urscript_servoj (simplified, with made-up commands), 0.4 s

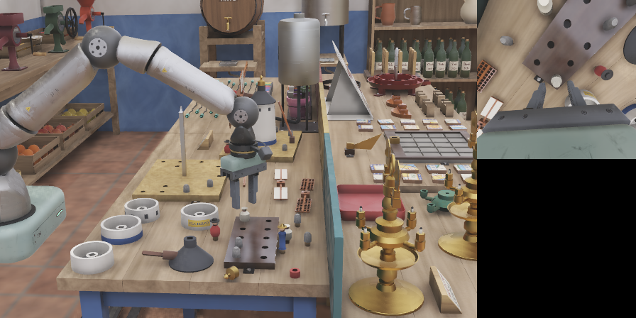R joints -10 44 -11 78 9 59 41, 652 37 69, -1 0 -100, -69 -72 1, 43. Torso joints 452. Base. Camera 795 -1416 647, -10 95 -31, 99 10 -3
servoj([-0.1794, 0.7695, -0.1900, 1.3679, 0.1506, 1.0269, 0.7235])
rq_move(154)
set_torso([0.452])
set_base([0.000, 0.000, 0.0000])

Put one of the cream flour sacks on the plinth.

servoj([-0.1794, 0.7773, -0.1891, 1.3750, 0.1510, 1.0088, 0.7209])
